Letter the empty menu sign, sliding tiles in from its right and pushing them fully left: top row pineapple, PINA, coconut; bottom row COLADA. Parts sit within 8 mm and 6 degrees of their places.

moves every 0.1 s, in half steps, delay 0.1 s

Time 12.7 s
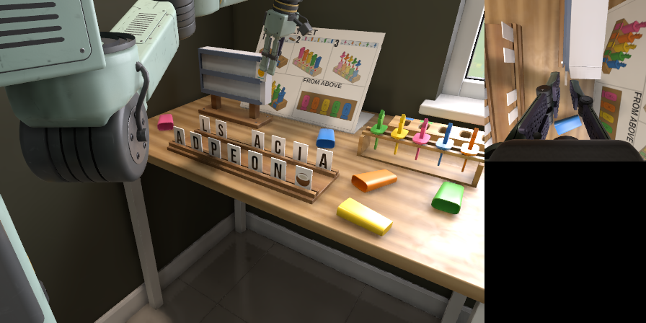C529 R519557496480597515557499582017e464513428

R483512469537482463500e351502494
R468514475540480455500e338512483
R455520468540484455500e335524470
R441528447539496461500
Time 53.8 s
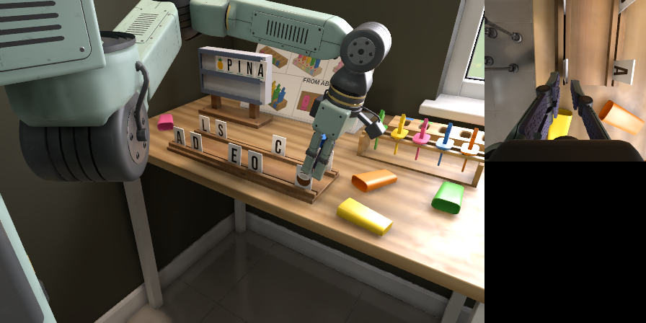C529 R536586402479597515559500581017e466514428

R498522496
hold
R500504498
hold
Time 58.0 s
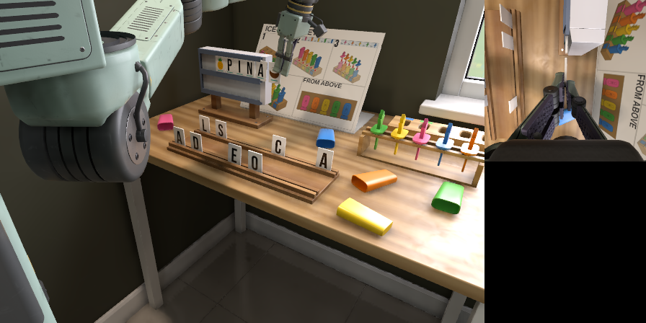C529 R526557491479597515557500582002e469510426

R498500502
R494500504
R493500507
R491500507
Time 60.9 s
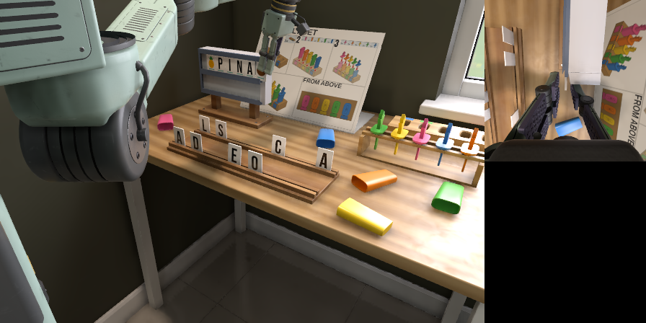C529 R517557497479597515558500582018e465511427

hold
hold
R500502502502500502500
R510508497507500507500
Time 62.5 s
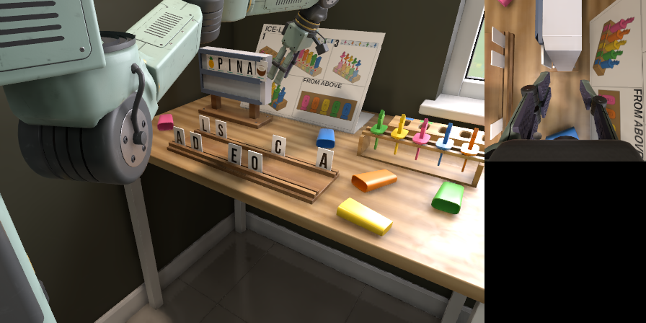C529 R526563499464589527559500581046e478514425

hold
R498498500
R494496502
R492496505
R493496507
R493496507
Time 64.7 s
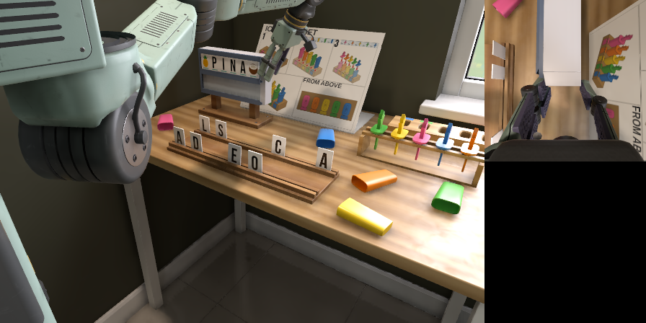C529 R519562504464589527559500581046e475514426

hold
hold
hold
hold
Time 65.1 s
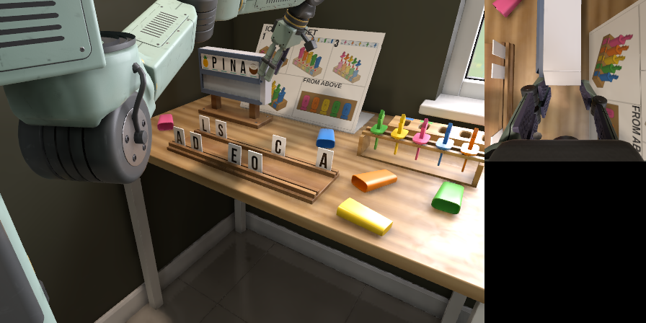C529 R519562503464589527559500581046e475514426

hold
R511500491
R526502480502502500500
R538504469509504487500
R535504465516506473500
R522502470523508458500
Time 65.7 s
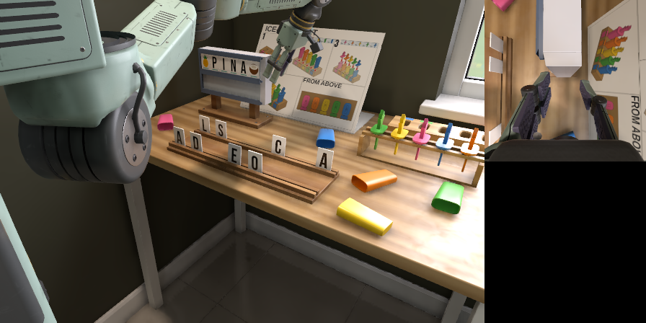C529 R523562501465589528560498580046e473512426

R512506473528510448500
R505510465529514443500e341508495
R501518440528522446500e337540489
R497522416522526456500e354548480
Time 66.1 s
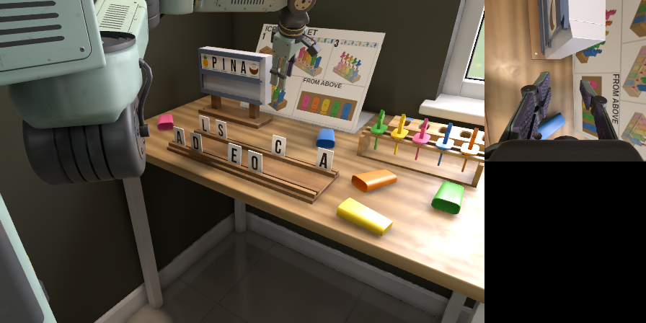C529 R527564493501587549558460571046e444509426

R493526394512528477500
R492530384500526500500
R492534384485516517500
R493536386472502528500
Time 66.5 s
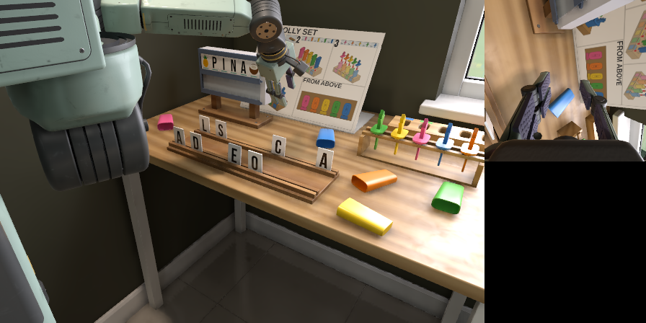C529 R526570472526580554562443554046e422515422

R495534390457484538500
R496528402451472544500
R499520420458470546500
R499520436467474539500
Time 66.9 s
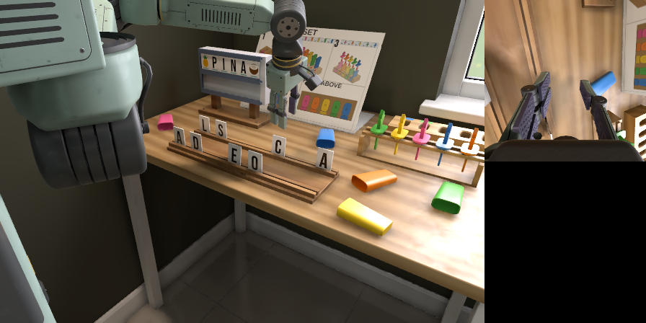C529 R525576450501595532566475571046e434510424

R499526462480484526500
R499526486491494511500
R500516496
R500506498
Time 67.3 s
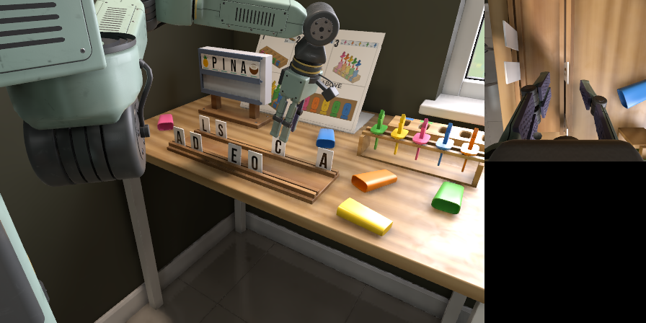C529 R524581441479597516559499581046e447510427

hold
hold
R504510502500500500471
R506520503
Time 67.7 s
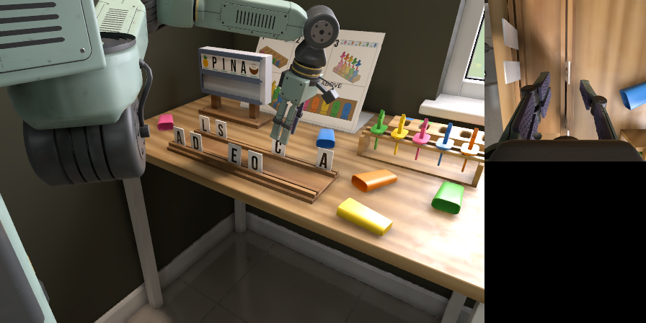C529 R524582440479597515559500581046e448511427

R506532501
R502534498
R498530496
R498522498
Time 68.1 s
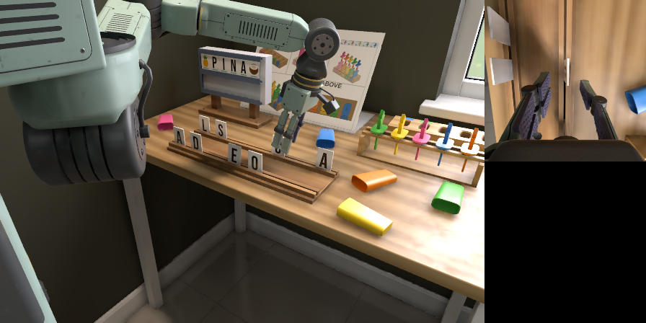C529 R525589440479597515559500581044e449514428

R498512498
hold
hold
hold
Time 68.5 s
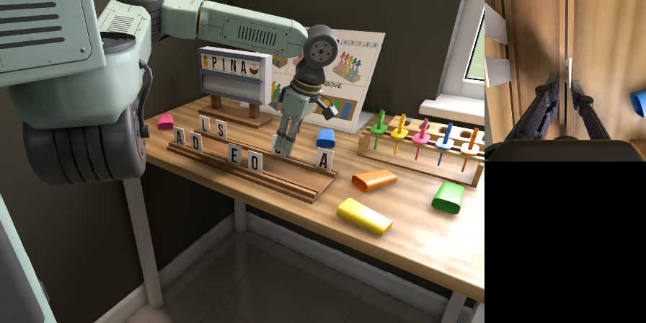C529 R525591440479597516559500581017e449515428

hold
hold
R500500500500500500483
hold
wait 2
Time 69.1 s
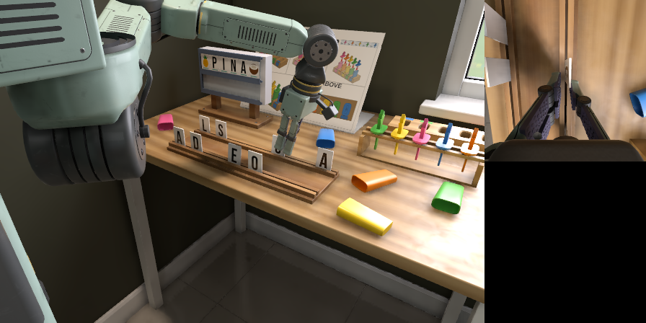C529 R525591440479597516559500581010e449515428

hold
hold
hold
hold
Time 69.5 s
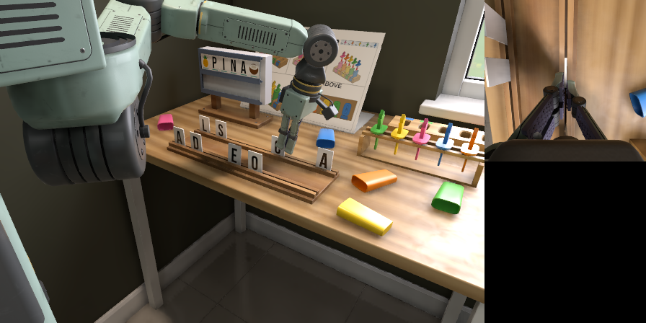C529 R525591440479597516559500581002e449515428

R500490500
R500472500
R500454504504500496500
R503442514511504485500
R504454528523508468500
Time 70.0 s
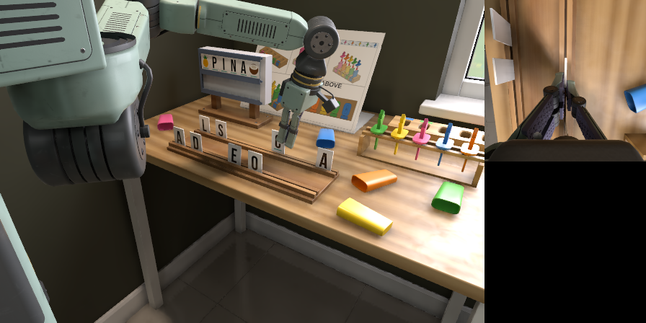C529 R525586441480597517559498581002e448512427

R508474548538512447500
R510484567543518440500
R511480589542520446500
R509478606526516472500
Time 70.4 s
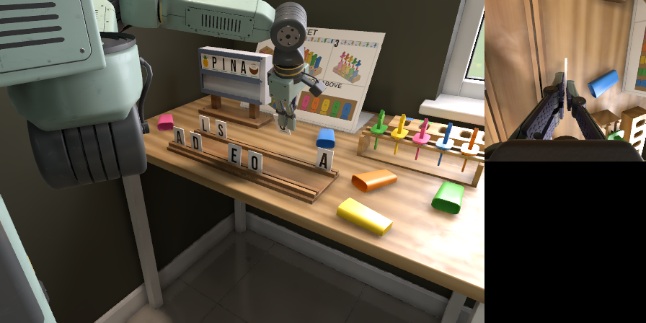C529 R527579450514591539559461570002e429511423

R504480616500506504500e515514511
R501486610480496528500e576496526
R501494590469486539500
R502496574467482543500
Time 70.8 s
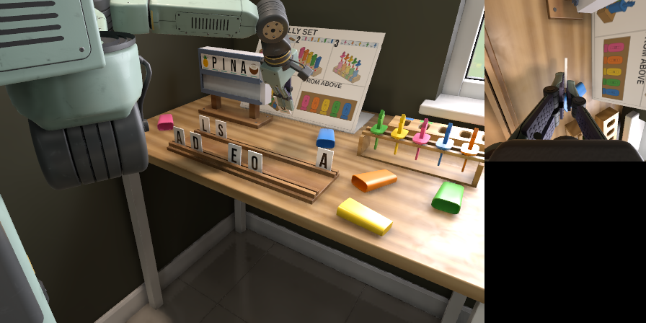C529 R528574473519589542561456566002e429515424

R499496560471482543500
R494496555473482540500
R490498547479486532500
R481498534489492517500
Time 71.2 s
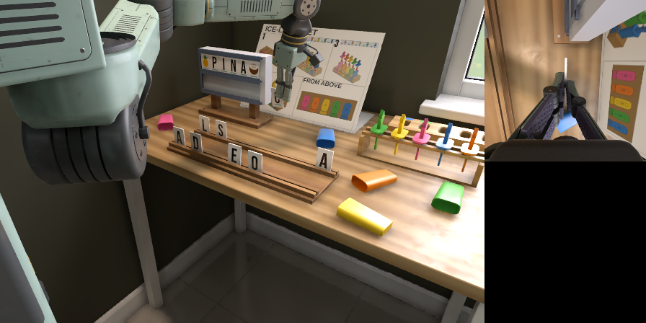C529 R527573487487597520560492580002e458515429

R476500522
R481500512
hold
R502502500500500502500
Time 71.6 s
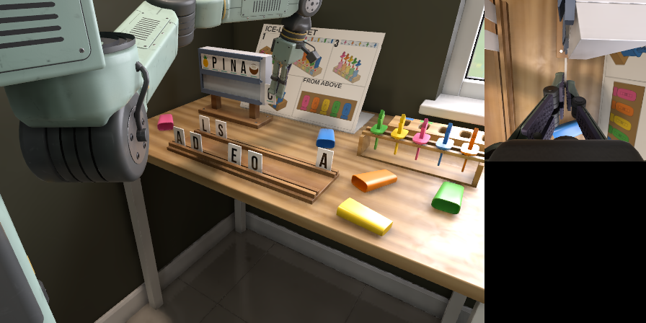C529 R523573493479597515557500582002e464517429

hold
hold
hold
R496500502
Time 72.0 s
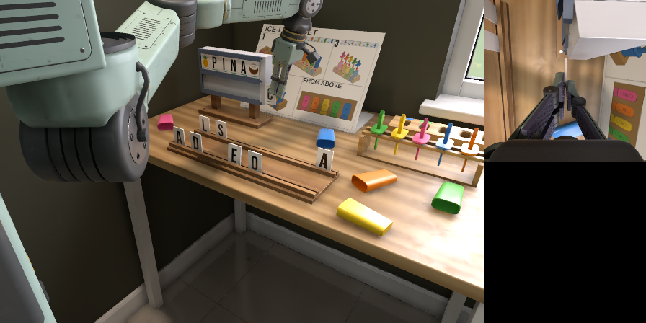C529 R523573493479597515557500582002e465517429

R494500504
R492500505
R492500505
R491498507
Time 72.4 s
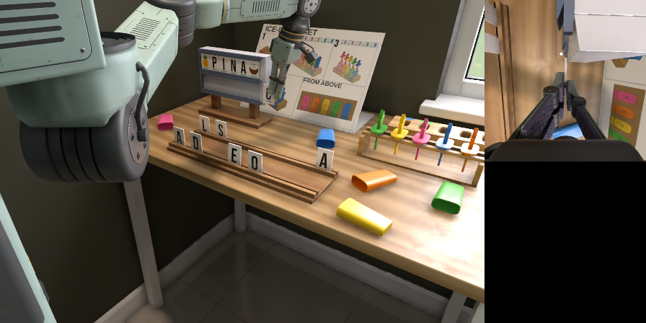C529 R522573494479597515557500582002e464517429

R491498507
R491500507
R491500507
R491500507
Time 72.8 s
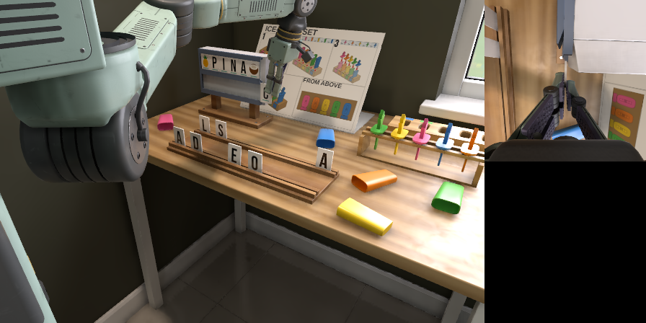C529 R520573495479597515557500582002e463517429

R491500507
R491500507
R489500507
R491500507
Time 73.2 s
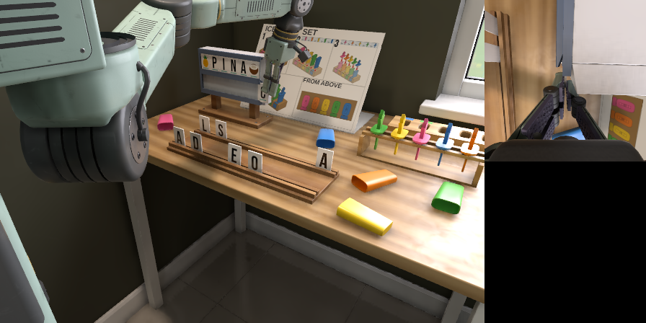C529 R518573497479597515557500582002e463517429

R491500507
R493500507
hold
hold
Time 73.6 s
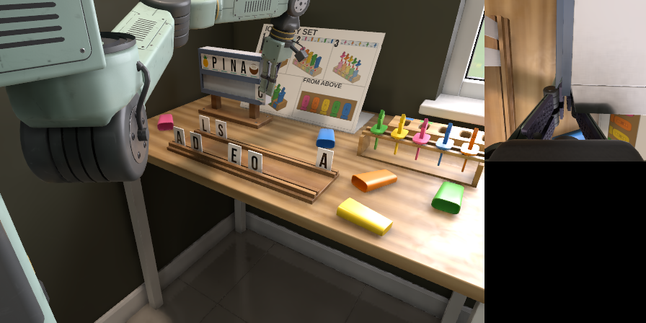C529 R517573498479597515557500582002e462517429

R498500500500500500511
hold
hold
hold
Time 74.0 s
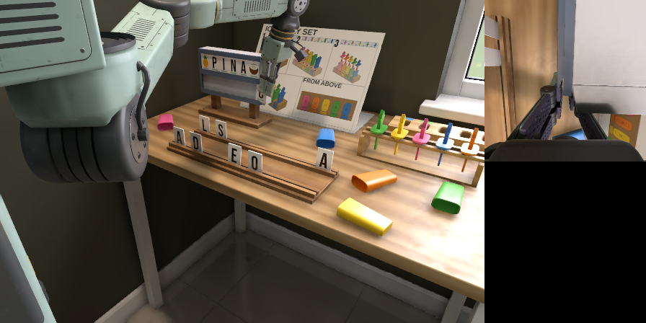C529 R517573497479597514557500582012e462517429

hold
hold
R502502500
R515502491
R528502480504500498500
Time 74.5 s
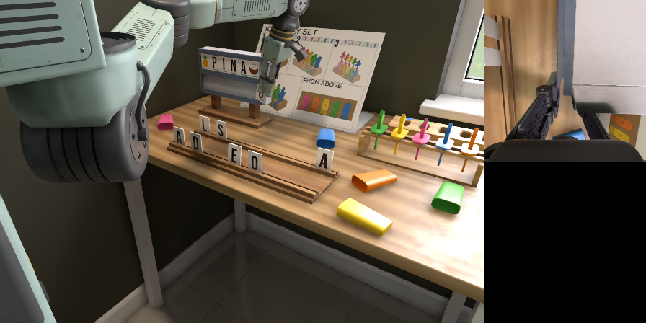C529 R517573498479597515557500582016e462517429

R531500467513498487500
R519498464522496474500
R501498466531496459500
R487496469538496449500
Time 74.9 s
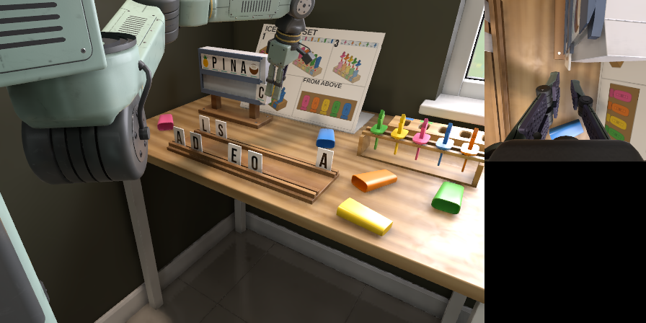C529 R522574492487596523556488582017e454515429

R480496450536498449500e340498463
R481496417532504455500e354504454
R485496393526510470500
R490496380517514487500
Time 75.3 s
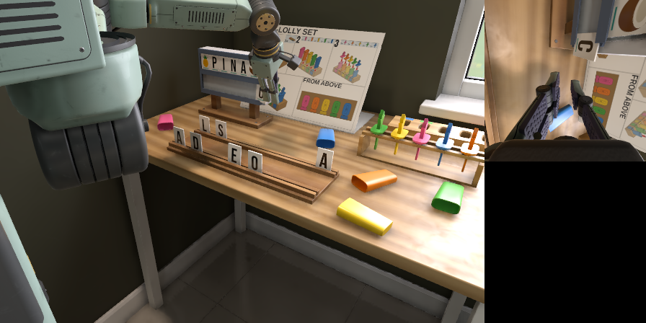C529 R519573481519586548544449574017e422513421

R494500378508514499500e460496475
R496502378501514510500e481510492
R494504382494510519500e506496501
R490508378484506525500e527490512
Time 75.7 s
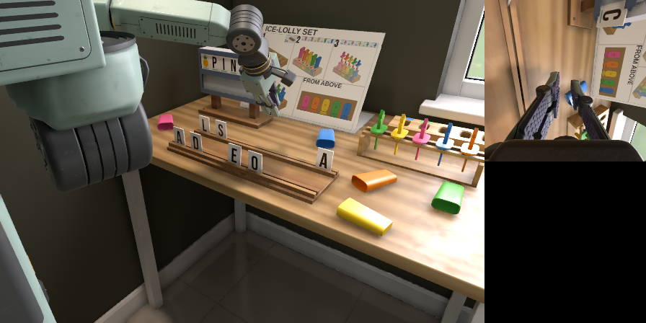C529 R517572455527581553549441565017e411512416

R484514385473500536500e554494528
R479522397460494547500e581488535
R477524412454488552500
R478520428458486550500
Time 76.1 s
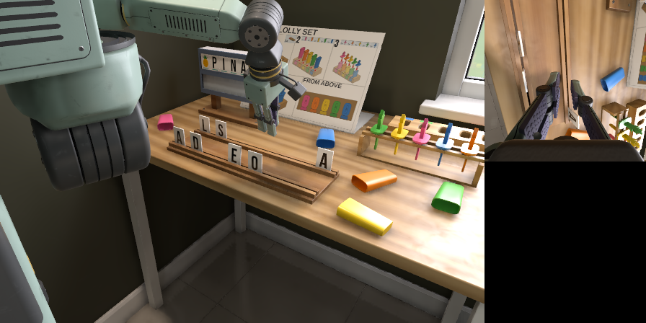C529 R514575431506593537561467572017e420510420

R484522453471490537500
R494528476484494519500
R497524492
R500512498
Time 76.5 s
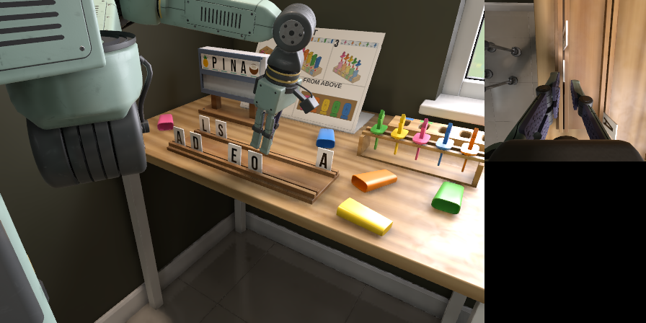C529 R510581420480597517559498580017e434509424

R500502498498500502500
R500500500
hold
R500506500
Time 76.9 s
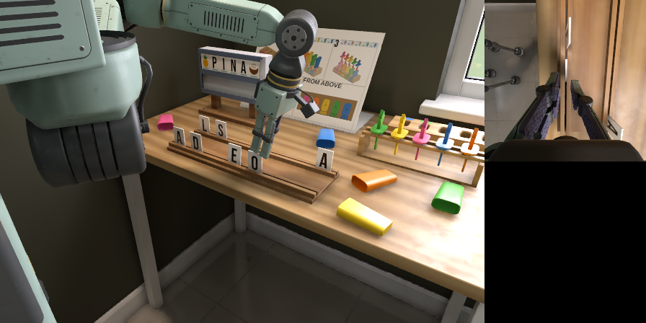C529 R510582420479597515559500581017e435509425

R500518500
R500528500
R500534500
R498532498
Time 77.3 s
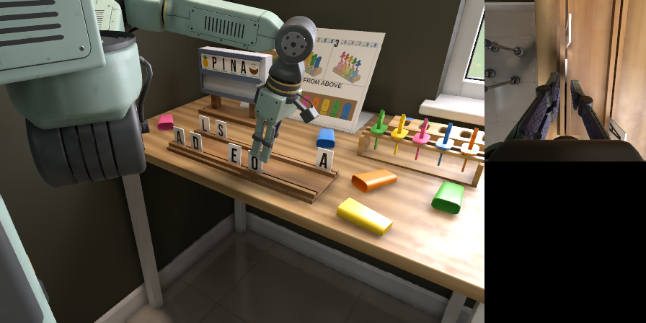C529 R510585420479597515559500581017e435511425

R500526500
R500516500
hold
hold
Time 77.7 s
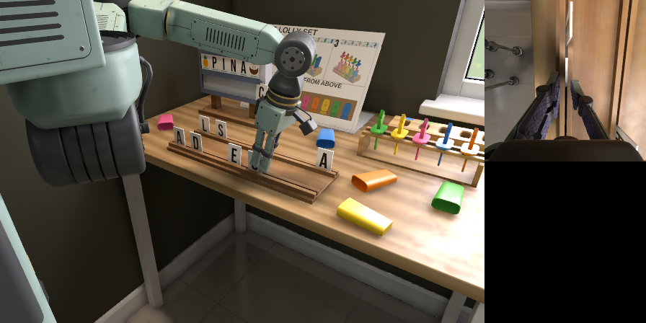C529 R510591420479597515559500581017e436514426

R500500500500500500483
hold
hold
hold
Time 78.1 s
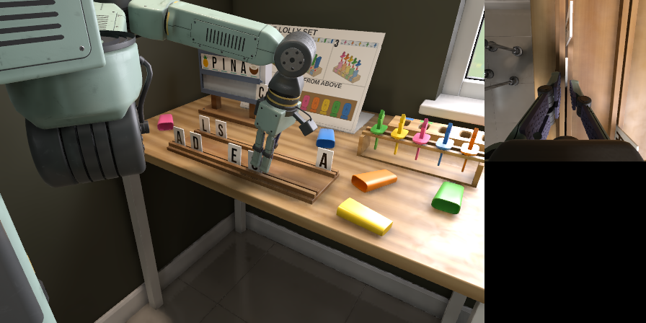C529 R510591420479597515559500581010e436514426

hold
hold
hold
R498488500
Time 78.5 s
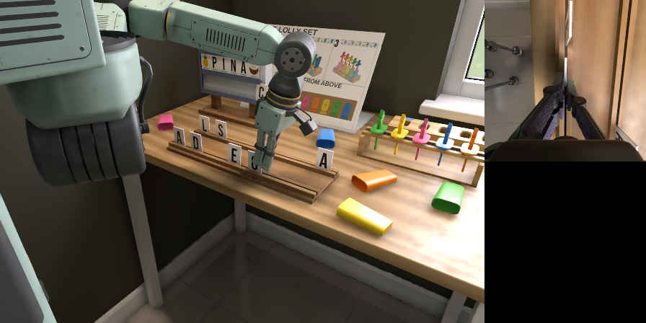C529 R510591420479597515559500581002e436514426

R498472500
R500452504504502496500
R503438512507504489500
R507438534520510476500
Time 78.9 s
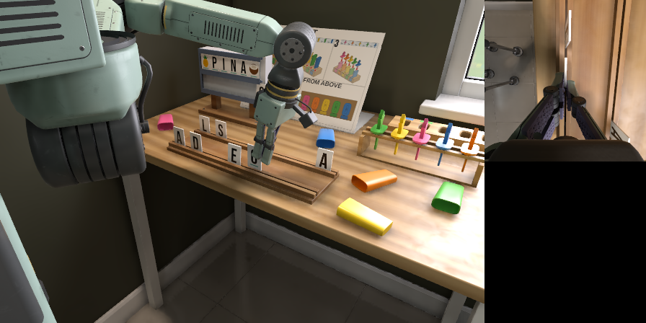C529 R510586420480597516559499580002e434511425

R513448559535518459500
R517460583544522450500
R518464597544518450500e397546466
R519474607537508457500e422554476
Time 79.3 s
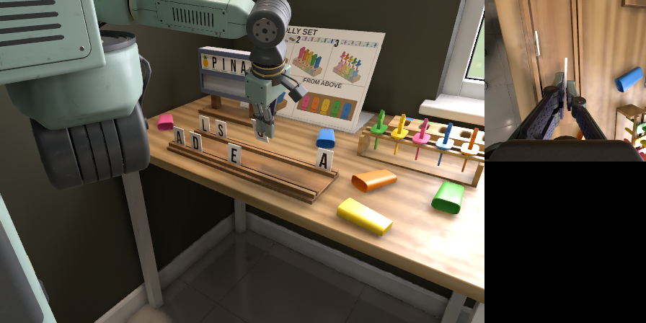C529 R512574431507593537563467570002e419509419

R518484615523498464500e453552488
R518496621508490475500e486544505
R518506619497484486500e518534521
R524510616486482503500e565512539
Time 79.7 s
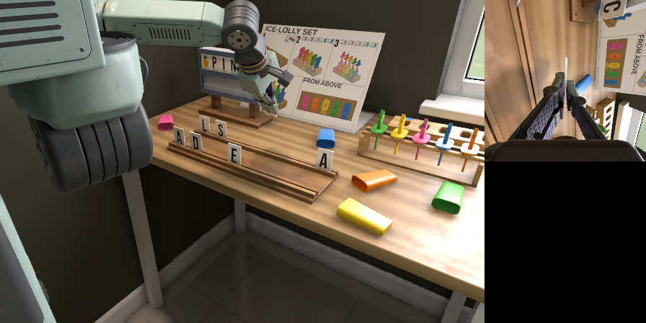C529 R516570455529580552552441562002e408519416

R531512610476484522500
R538512589469488537500
R541508565465494543500
R540506549466498547500
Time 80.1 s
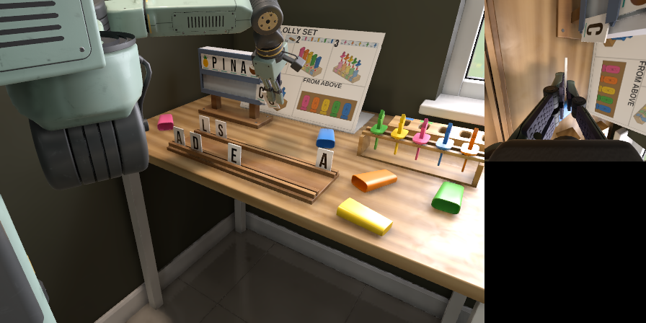C529 R522572477513590541551459576002e428519425

R532504544468500545500
R521504540473500538500
R503502532482500526500
R486502523
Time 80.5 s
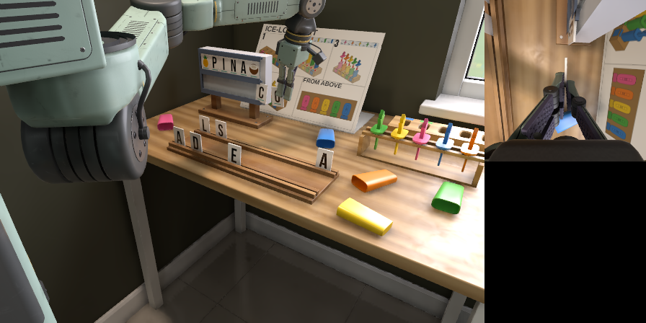C529 R528573488483597518557495582002e462518429

R483502513
R492502505
hold
R500500500
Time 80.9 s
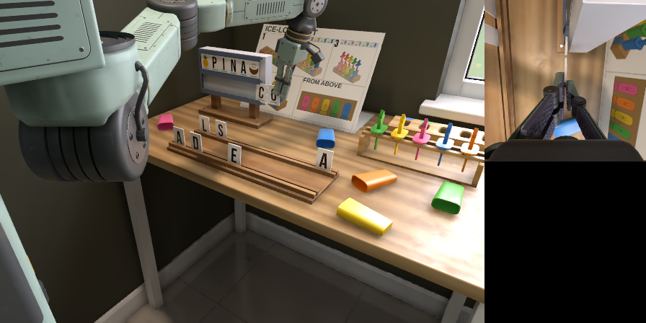C529 R526573491479597515557500582002e465519429

hold
R498500502
R496500504
R494500504
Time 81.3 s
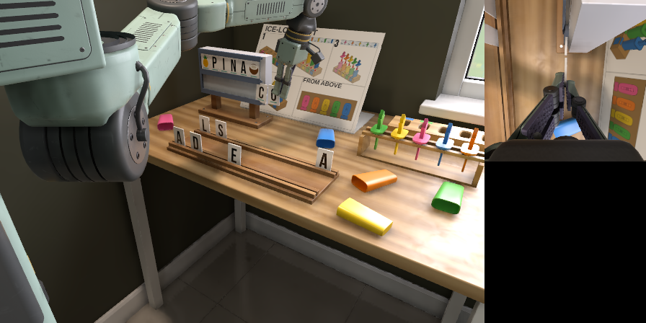C529 R526573491479597515557500582002e466519429

R492500505
R491500507
R491500507
R491500507
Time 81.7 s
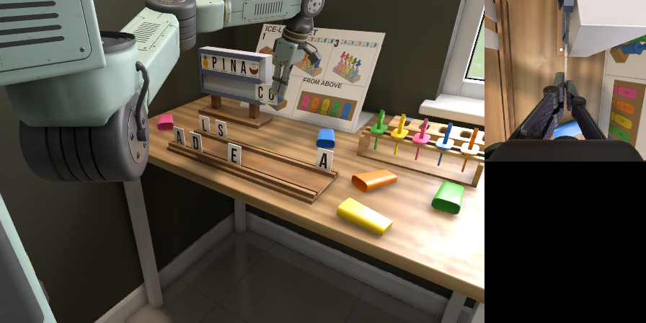C529 R524573492479597515557500582002e465519429

R491500507
R491500507
R491500507
R491500507
